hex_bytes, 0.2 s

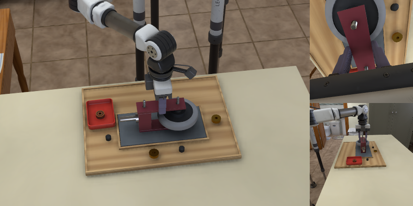R 6 1109 1047, 0 100 -1, 14 -1 -99, 41. Base. Camera 1227, -1 73 69, 100 1 0

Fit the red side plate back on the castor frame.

800800800800800800788800800800
